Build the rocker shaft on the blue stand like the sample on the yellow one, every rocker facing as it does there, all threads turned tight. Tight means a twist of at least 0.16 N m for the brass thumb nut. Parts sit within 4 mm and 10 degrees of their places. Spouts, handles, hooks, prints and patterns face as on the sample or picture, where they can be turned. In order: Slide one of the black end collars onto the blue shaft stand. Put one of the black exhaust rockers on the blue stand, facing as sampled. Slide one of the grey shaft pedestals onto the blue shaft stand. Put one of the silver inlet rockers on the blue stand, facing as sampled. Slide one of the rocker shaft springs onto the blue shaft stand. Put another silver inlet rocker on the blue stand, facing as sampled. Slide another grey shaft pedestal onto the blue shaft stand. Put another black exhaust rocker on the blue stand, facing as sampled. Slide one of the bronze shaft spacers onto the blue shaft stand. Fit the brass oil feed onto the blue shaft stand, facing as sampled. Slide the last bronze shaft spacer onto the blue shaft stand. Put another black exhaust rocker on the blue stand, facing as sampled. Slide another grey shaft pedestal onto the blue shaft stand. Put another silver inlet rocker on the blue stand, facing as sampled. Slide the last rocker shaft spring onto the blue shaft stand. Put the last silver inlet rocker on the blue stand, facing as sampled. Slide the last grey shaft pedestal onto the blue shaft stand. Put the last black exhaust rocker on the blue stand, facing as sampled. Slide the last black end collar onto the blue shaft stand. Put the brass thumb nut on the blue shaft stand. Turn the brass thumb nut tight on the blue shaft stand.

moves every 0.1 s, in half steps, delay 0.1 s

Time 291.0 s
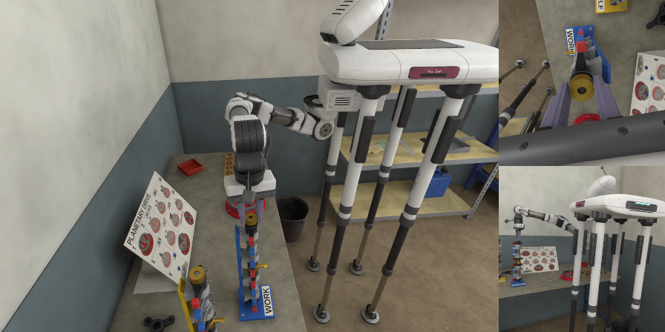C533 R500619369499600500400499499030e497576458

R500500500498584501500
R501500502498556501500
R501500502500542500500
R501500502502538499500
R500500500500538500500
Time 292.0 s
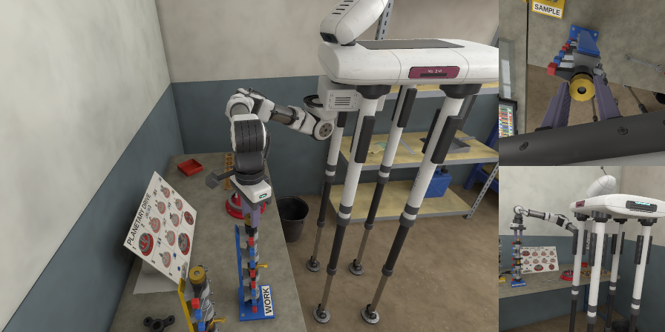C533 R500619369499600500467500595030e497575458

R500500500500614500500e502496503
R500500500500614500500e497504499
R500500500499616498500
R500500500499616498500e502494503
R500500500500614500500
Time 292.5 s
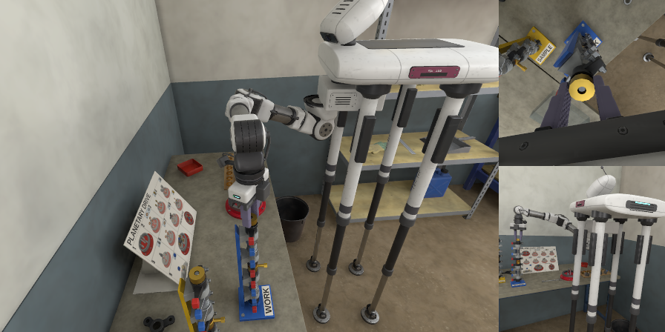C533 R500619369499600500556500583030e497575458

R500500500500606500500
R500500500500570500500
hold
hold
R500500500500500500500
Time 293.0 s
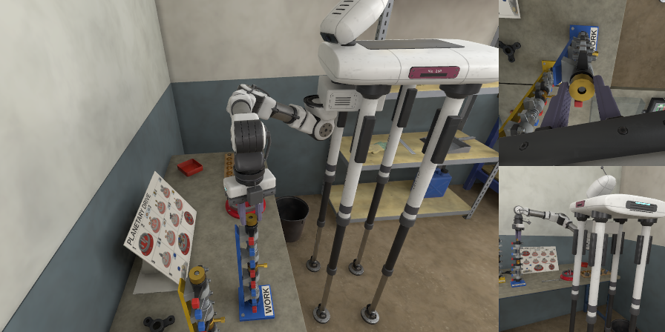C533 R500619369499600500594501535030e498572459

hold
R500500500500500500510
R500500500500498500509
R500500500500488500500
R500500500500450500500
R500500500500410500500
R500500500501390502500
R500500500501386502500
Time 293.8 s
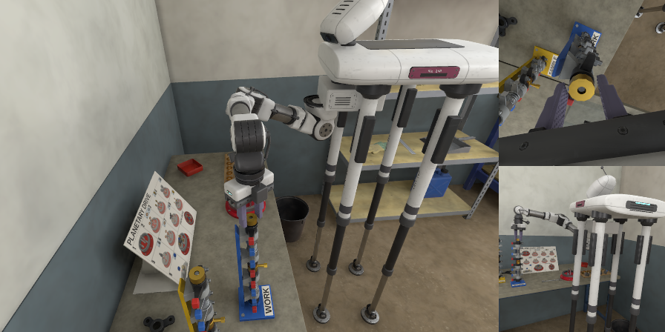C533 R500619369499600500570501571039e498573458

R500500500500386500500
R500500500500386500500
R500500500500386500500
R500500500501386502500
R500500500500386500500
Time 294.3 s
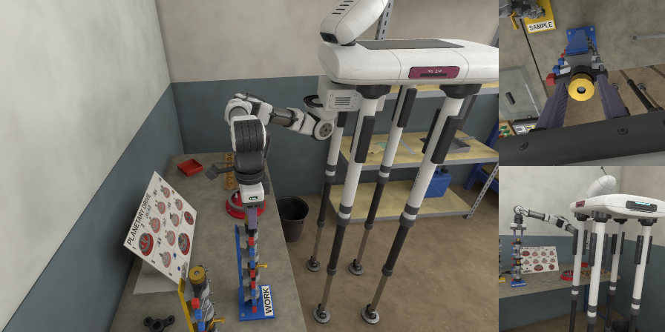C533 R500619369499600500475500597039e496578458

R500500500500384500500
R500500500500384500500
R500500500501386502500
R500502500501386502500
R500500500500386500500
